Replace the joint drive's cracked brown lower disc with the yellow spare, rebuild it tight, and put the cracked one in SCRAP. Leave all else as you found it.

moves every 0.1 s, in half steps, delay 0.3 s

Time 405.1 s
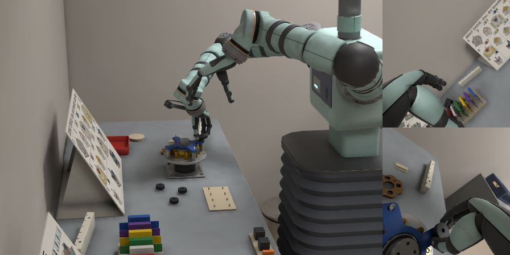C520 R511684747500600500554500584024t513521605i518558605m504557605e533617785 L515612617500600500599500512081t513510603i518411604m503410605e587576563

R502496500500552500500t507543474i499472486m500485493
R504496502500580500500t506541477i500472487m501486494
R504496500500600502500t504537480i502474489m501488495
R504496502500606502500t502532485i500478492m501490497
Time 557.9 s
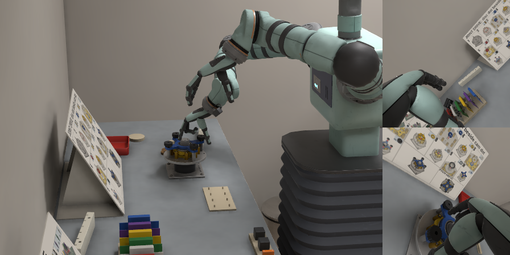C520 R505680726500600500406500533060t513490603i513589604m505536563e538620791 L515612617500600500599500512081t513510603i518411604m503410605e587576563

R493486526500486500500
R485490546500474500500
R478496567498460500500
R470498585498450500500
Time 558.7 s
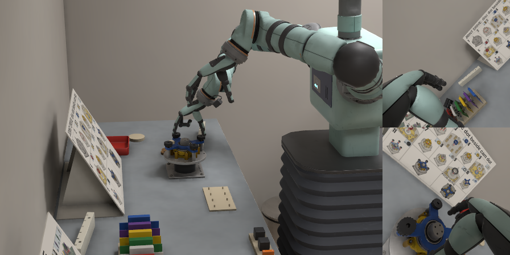C520 R498678746501600501400501493059t513491603i513588604m505537562e555609809 L515612617500600500599500512081t513510603i518411604m503410605e587576563

R472546579498454502500
R476546567498462502500
R477540559500466502500e492528496
R479540553502468502500
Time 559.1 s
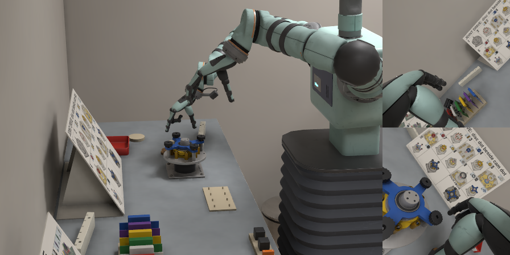C520 R491686765501600500411501454059t513491603i513588604m505537562e561603813 L515612617500600500599500512081t513510603i518411604m503410605e586576563

R483540550500470502500
R487530538500474502500
R495520524500482502500
R498510512
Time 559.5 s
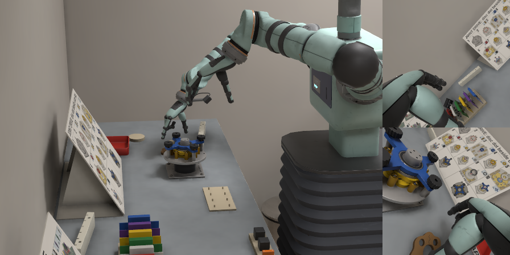C520 R487694776501600501423501436059t513491603i513588604m505537562e561612812 L515612617500600500599500512081t513510603i518411604m503410605e587576563

R500502502500498500500
hold
hold
hold
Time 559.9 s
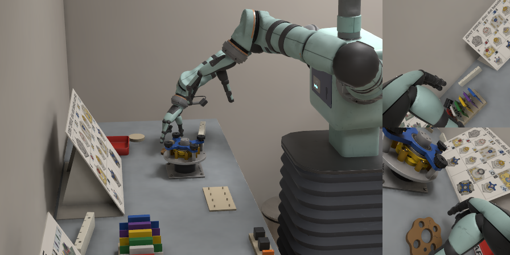C520 R485699781500600500430500428059t513491603i513588604m505537562e561617812 L515612617500600500599500512081t513510603i518411604m503410605e587576563

R502496500
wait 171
R504506498
R504516498
R504526498500500502500
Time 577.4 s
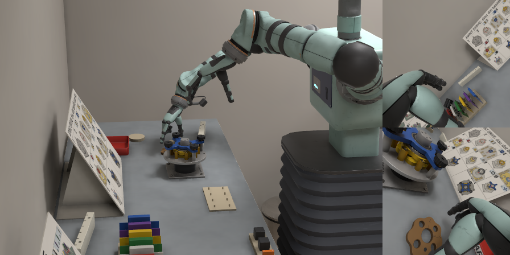C520 R485699781500600500430500428059t513491603i513588604m505537562e561617812 L515612617500600500599500512081t513510603i518411604m503410605e587576563

R504532498
R504530498
R502524498
R502516500
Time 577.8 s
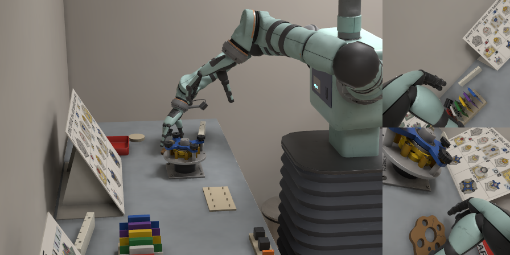C520 R486705781500600500430500428059t513491603i513588604m505537562e560622811 L515612617500600500599500512081t513510603i518411604m503410605e587576563

R502512500
hold
hold
R502498498
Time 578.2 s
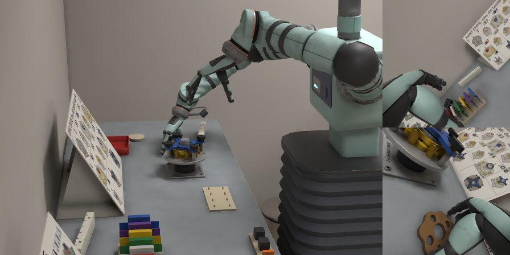C520 R486709781500600500430500428059t513491603i513588604m505537562e560626809 L515612617500600500599500512081t513510603i518411604m503410605e587576563

hold
hold
hold
hold
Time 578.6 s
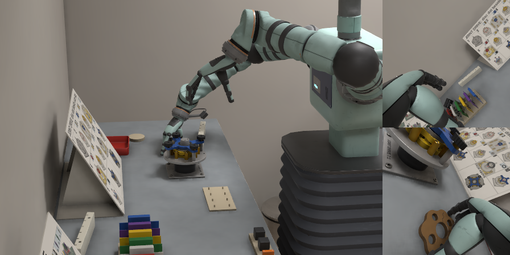C520 R486710781500600500430500428059t513491603i513588604m505537562e560626809 L515612617500600500599500512081t513510603i518411604m503410605e587576563

hold
hold
R502496500
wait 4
Rt500508501i500491502
Rt500509501i500489502
Rt500508501i500491501
Rt499502500i500499500
Rt500507501i500495501m500500499
Rt500511502i500491502m500500497
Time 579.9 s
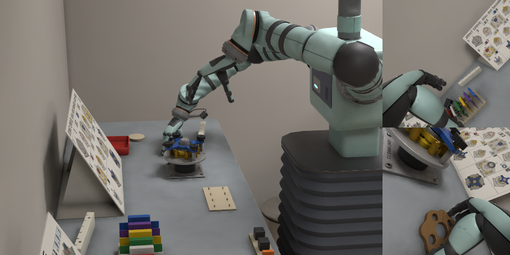C520 R486710781500600500430500428050t513497604i513581605m505537562e560626809 L515612617500600500599500512081t513510603i518411604m503410605e587576563

Rt500510501
Rt500510501i500490501m500500497
Rm500500497
hold
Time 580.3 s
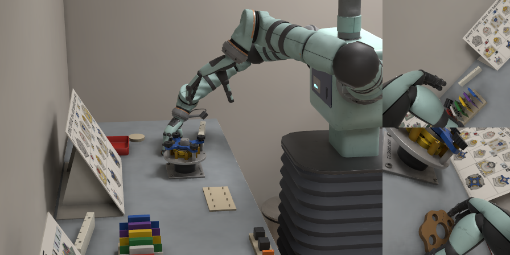C520 R486710781500600500430500428048t513498605i513581606m505537560e560626809 L515612617500600500599500512081t513510603i518411604m503410605e587576563

Rm500500497
R502494500
R502490500
R502482498m500500498
R502466498
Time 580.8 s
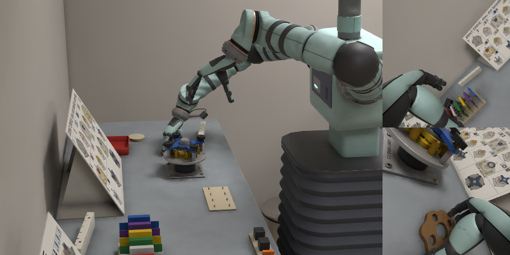C520 R486710781500600500430500428048t513498605i513580605m505537556e560626809 L515612617500600500599500512081t513510603i518411604m503410605e586576563

R502454500498500500500
R502458500m500501499
R502468498e496476502
R502480500e496484500
